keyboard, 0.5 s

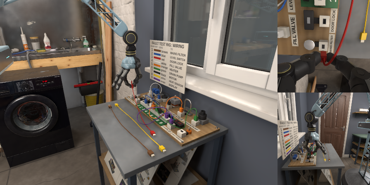R -50 334 1012, 1 100 0, -88 1 -47, 5, tips 0 -16 175, 30 110 168, 0 13 178, -30 111 168. Base. Camera 447, -1 36 93, 100 2 0

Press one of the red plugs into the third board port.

> d47 r43 s76 k1 j1 x5 index 0 -11 6 middle 0 -1 0 ring 0 -6 4
